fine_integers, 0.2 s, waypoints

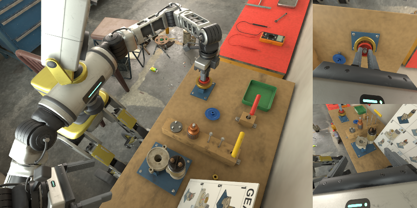R 313 -243 216, 47 67 -58, 88 -40 25, 110. L 418 312 91, 0 0 -100, 20 98 0, 17. Base. Camera 559 -257 731, -34 46 -82, 88 46 -11
31277,-24331,21643,-20576,-15161,-12521,11000,41780,31158,9057,-3227,-31239,5,1705,0,0,0

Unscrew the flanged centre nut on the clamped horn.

31276,-24329,21638,-20575,-15160,-12520,11000,41784,31154,9078,-3234,-31238,5,6,-12,-3,-2
